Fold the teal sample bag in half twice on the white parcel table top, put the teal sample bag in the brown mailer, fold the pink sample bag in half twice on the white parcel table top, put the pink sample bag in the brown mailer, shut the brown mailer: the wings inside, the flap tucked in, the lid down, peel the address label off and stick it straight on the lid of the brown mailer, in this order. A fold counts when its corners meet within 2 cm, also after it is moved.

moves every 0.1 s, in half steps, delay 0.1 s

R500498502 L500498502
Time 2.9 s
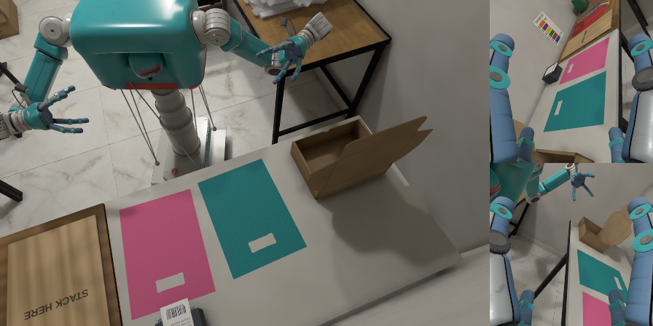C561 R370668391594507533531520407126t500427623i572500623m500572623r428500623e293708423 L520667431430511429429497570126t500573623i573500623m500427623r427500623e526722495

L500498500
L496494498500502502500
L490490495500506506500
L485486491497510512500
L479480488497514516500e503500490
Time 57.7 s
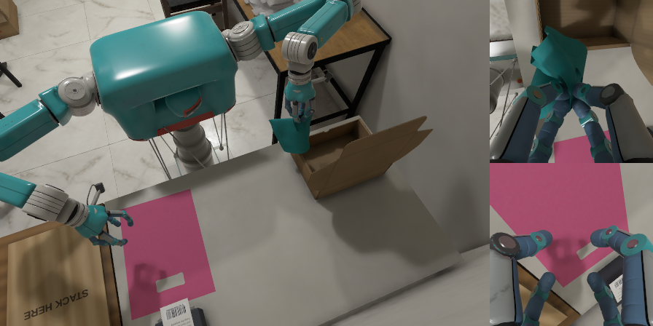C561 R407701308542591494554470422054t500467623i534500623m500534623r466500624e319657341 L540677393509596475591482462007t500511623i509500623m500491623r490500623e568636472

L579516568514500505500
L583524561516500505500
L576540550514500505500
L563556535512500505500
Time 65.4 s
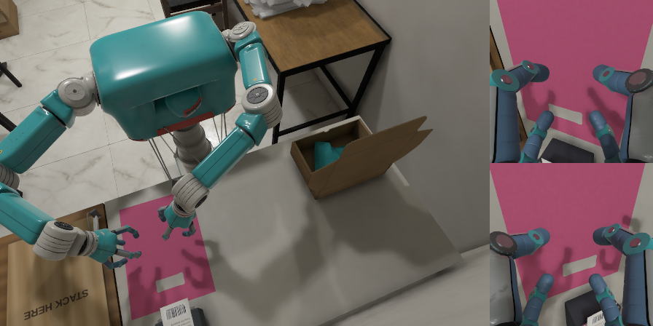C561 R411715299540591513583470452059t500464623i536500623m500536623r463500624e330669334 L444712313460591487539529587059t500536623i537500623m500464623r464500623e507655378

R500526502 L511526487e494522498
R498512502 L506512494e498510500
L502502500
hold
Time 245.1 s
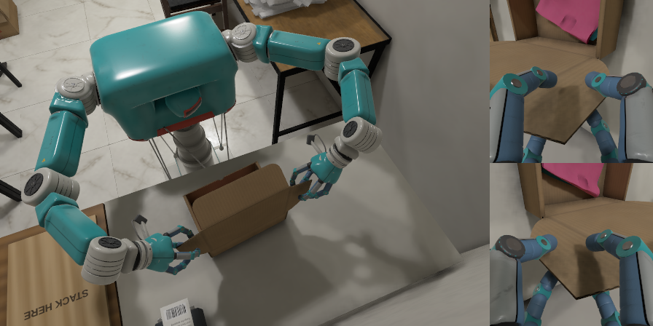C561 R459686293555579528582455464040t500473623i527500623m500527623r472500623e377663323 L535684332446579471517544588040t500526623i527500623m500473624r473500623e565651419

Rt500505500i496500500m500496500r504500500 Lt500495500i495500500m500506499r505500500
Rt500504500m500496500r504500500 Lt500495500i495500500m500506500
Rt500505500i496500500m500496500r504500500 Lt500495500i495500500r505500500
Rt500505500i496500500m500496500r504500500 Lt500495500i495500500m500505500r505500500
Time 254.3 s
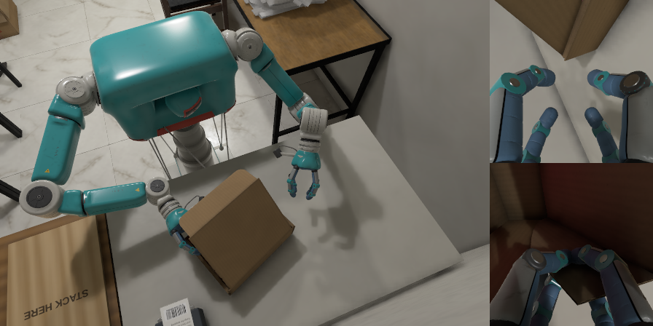C561 R463705296562509422446433450002t500494622i507500622m500509621r492500622e361681325 L538703336482564425449558563046t500530623i530500624m500470623r470500623e549720430

Rt502515490i482497488m507482488r520497487 L527498460518558505500
Rt502515490i482497488m507482488r520497487 L510490453517548511500
Rt502515490i482497488m507482488r519497487 L488480447519534520500
Rt502515490i482497489m507482489r519497487 L465470441524520526500
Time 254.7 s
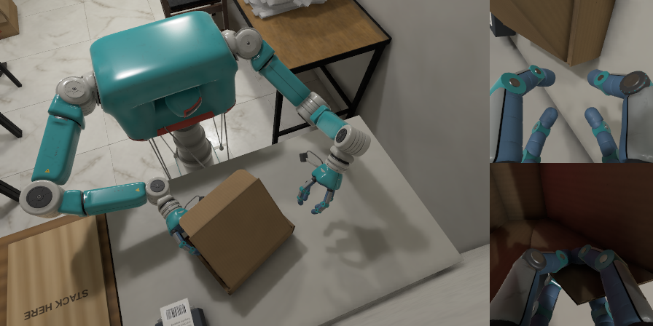C561 R463705296562509422446433450002t500494622i507500622m500509621r492500622e361681325 L541700325447569450475544586046t500530623i530500624m500470623r470500623e552701412

Rt502515490i482497489m507483489r519497487 L447460436526506530500
Rt502515490i482497488m507483488r519497487 L431466436522500528500
Rt502515490i482497488m507482488r519497487 L423482440516498521500
Rt502515490i482497488m507483488r519497487 L427500456509498513500
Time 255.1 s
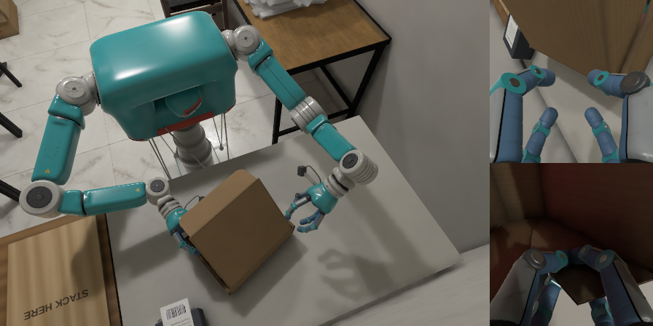C561 R463705296562509422446433450002t500494622i507500622m500509621r492500622e361681325 L527694312432563463471524593046t500530623i530500624m500470623r470500623e542688396

Rt502515490i482497488m507483489r519497487 L440514475504498504500
Rt502515490i482497488m507483489r519497487 L461516491
Rt502515490i482497488m508483489r519497487 L478512500
Rt502515490i482497488m508483489r519497487 L490506503
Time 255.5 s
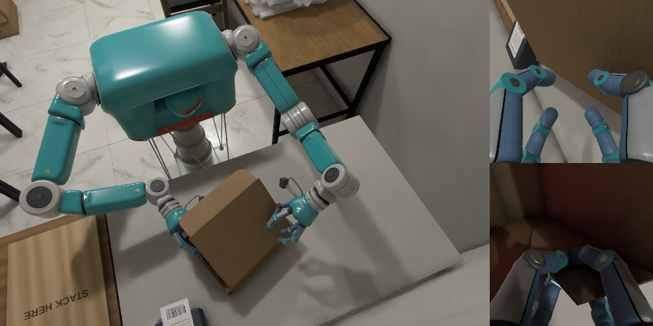C561 R463705296562509422446433450002t500494622i507500622m500509621r492500622e361681325 L517697308431563463470521593046t500530623i530500624m500470623r470500623e538690393

Rt502515490i482497488m508483489r519497487
Rt502515490i482497488m508483489r519497487
Rt502515490i482497488m508483489r519497487
Rt502514490i483498489m506483489r518498488
Rt501507496i492498496m503492496r509498495
R498498500498498502500t500499500i501500500m500500501r500500501
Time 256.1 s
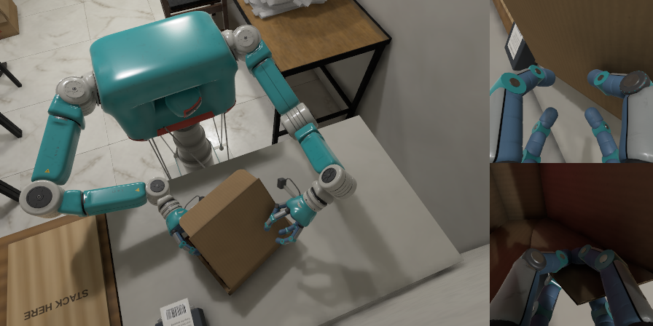C561 R463705296562509422446433450002t500493622i507500622m500509621r491500622e361681325 L517698308431563463470522593046t500530623i530500624m500470623r470500623e538691394

R496498500498494504500t500498500i502500500m500501500r499500500
R496498500496494504500t500498500i502500500m500502500r498500500
R496498500496496504500t500497499i503500499m500503499r496500499
R498496502498496504500t500490500i510500500m500510500r491500500
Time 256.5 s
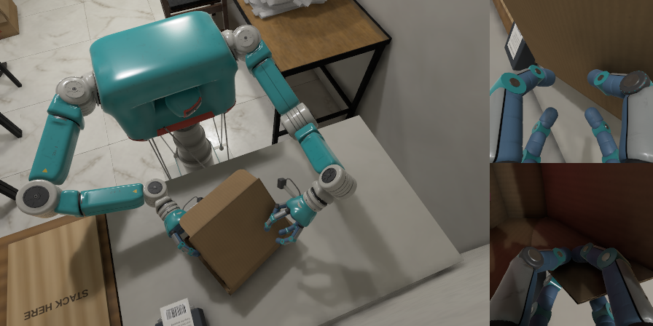C561 R462705296564509424450430450008t500490622i510500623m500512622r488500623e359680325 L517698308431563463470522593046t500530623i530500624m500470623r470500623e538691394

R498494502498496502500t500480500i521500499m500519500r480500499
R498496502498496502500t500483501i518500500m500517501r479500499
Ri512500501m500510501r488500501
R498496500498498502500r496500501
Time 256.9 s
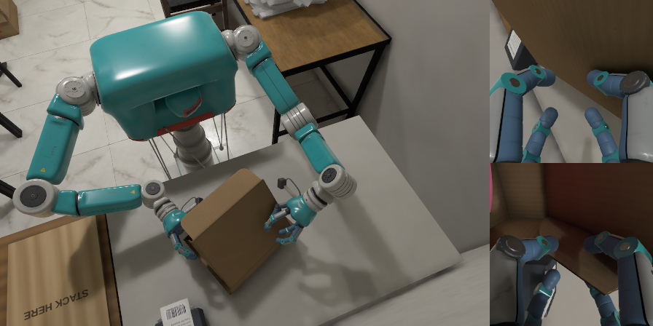C561 R462705296566509425452429449043t500471623i528500623m500528623r470500622e358679325 L517698308431563463470522593046t500529623i530500624m500470623r470500623e538691394

R496496500498498502500
R496496500498498502500m500501500
R494496506498498502500r501500500
R491496509
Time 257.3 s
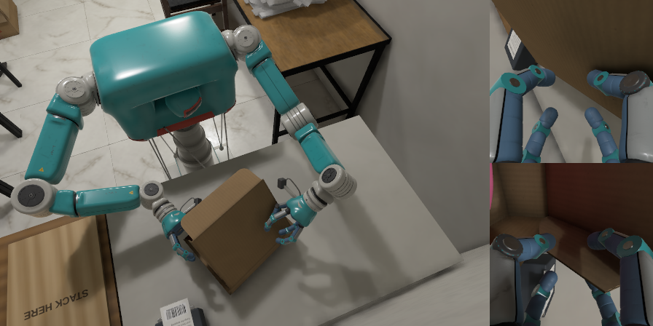C561 R461705296567509426454427449045t500471623i530500623m500529623r470500623e357678325 L517698308431563463470522593046t500529623i530500624m500470623r470500623e538691394

R484496519
R476494528e482494503
R465492535e474492504
R460492545e467496505
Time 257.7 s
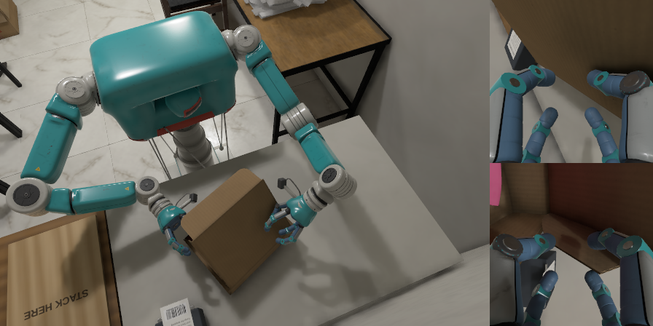C561 R457704300567509426454427449046t500471623i530500623m500530623r470500623e354678326 L517698308431563463470522593046t500530623i530500624m500470623r470500623e538691394

R462494543e469498506
R471492532
R482494519
hold
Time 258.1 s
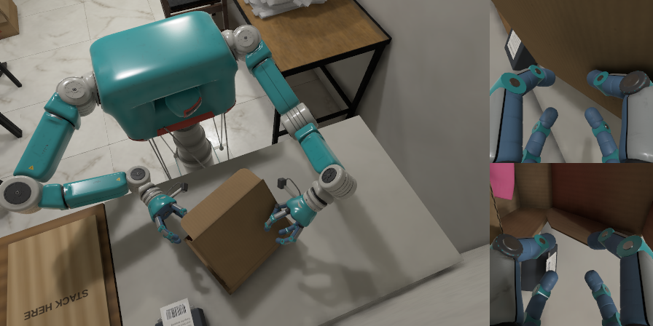C561 R450703308567509427454427449046t500471623i530500623m500530623r470500623e348677327 L517698308431563463470522593046t500529623i530500624m500470623r470500623e538691394

hold
R500498502
hold
R496496500500502500500t500494500i505500500m500505500r495500500 Lt500501501
R479494490500512500500t500487500i513500500m500513500r487500500
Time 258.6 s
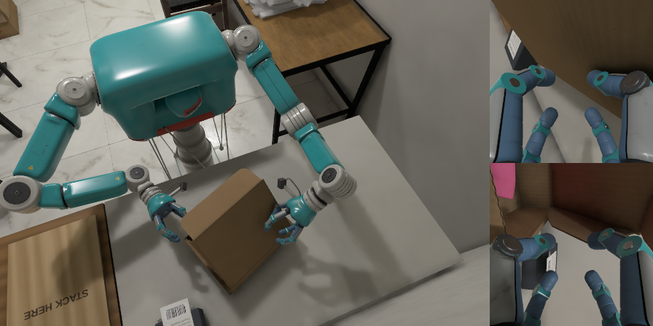C561 R449703309567509426454427449046t500470623i530500623m500530623r470500623e348677327 L517698308431563463470522593046t500529623i530500624m500470623r470500623e538691394

R462488479500524500500
R446478468504534502500e494484500
R447464462511536507500
R470438468523520516500
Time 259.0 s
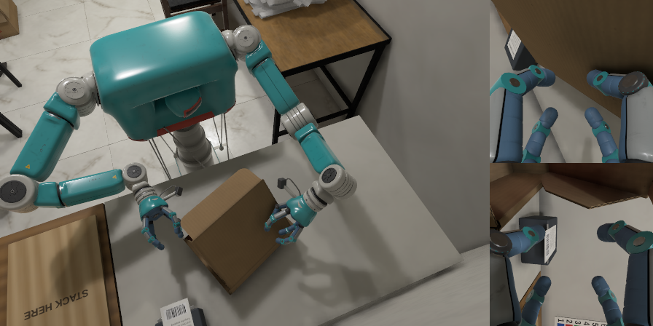C561 R440701302551512415446427457070t500458623i542500623m500542623r458500623e346676327 L517698308431563463470522593046t500529624i530500624m500470623r470500623e538691394

R498418478536502523500
R519412489544490526500 Lt500502500
R530414498546484524500e511396509
R541420509544484524500e530408506
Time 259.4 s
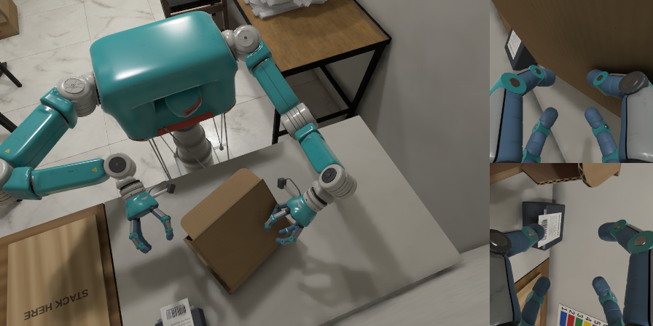C561 R441682298546547425461435435071t500458623i542500623m500542623r458500623e345652328 L517698308431563463470522593047t500530623i530500624m500470623r470500623e538691394

R553428520542484523500e554426502
R565446535538486523500e576444498
R574460548532490523500 Lt500501500
R582472559528492522500
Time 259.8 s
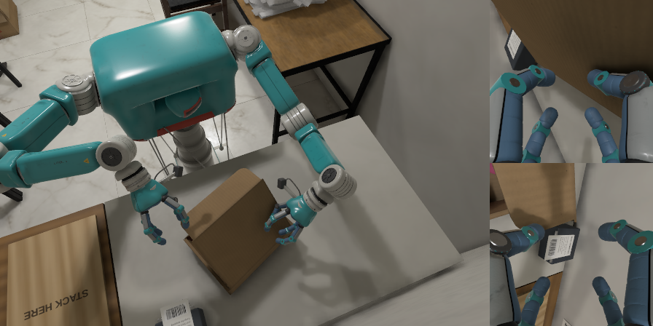C561 R455671305542573446478451416071t500458623i542500623m500542623r458500623e361638328 L517698308431563463470522593046t500530623i530500624m500470623r470500623e538691394

R585478563526494520500
R585484563525494518500
R583488563523494518500
R581502563517496515500e604486530
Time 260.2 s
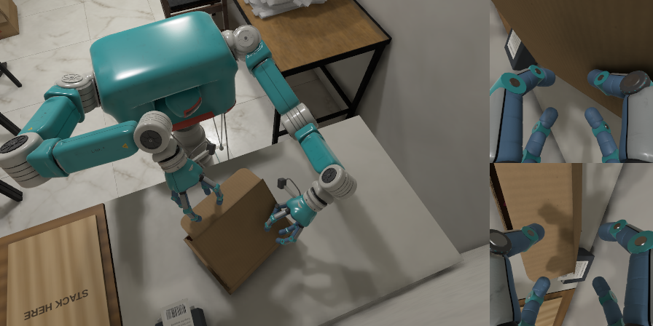C561 R472668317534586462488464408071t500458623i542500623m500542623r458500623e380634330 L517698308431563463470522593047t500530623i530500624m500470623r470500623e538691394

R577520560511498511500
R560530549506500506500
R538534533504500502500
R518532522
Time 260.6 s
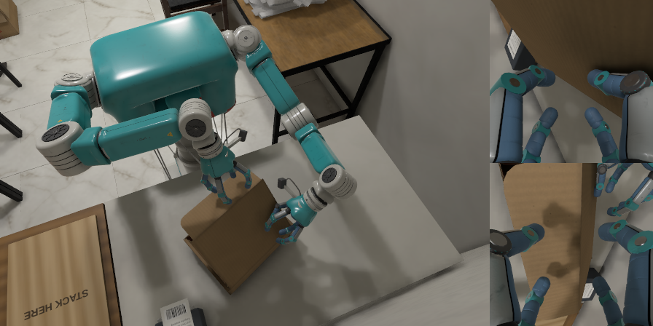C561 R487674329527591470492471405071t500458623i542500623m500542623r458500623e402635336 L517698308431563463470522593047t500530623i530500624m500470623r470500623e538691394

R505528512
R495524510 L500496502t500500501
R491524509 L504496500498500498500
R491518509 L529498492489498489500
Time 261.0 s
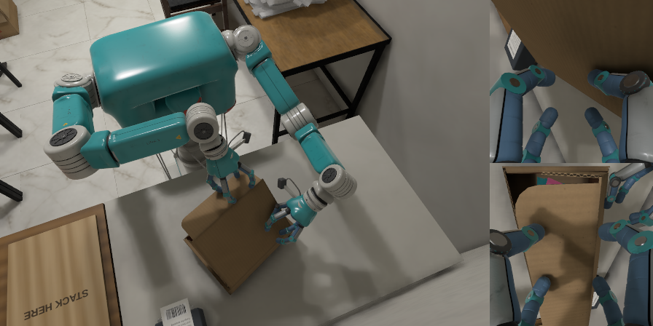C561 R488679331527591470492471405071t500458623i542500623m500542623r458500623e403637335 L517698308431563463470522593047t500530624i530500624m500470623r470500623e538691394

R496508506 L558502482480494478500t500500499
L574522478476496472500
L576548478479500466500
Rr499500501 L560570483482502471500
